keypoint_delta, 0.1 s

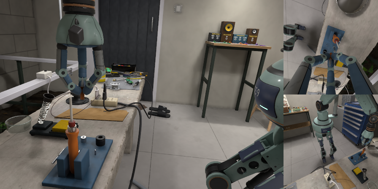R -124 129 413, 0 100 0, -95 0 30, 4, tips 0 -10 146, 8 5 146, -8 5 146. Base. Camera 336, 2 31 95, 100 -6 0

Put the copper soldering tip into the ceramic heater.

R487477474496500501505500498t500507496i493496496m506495497
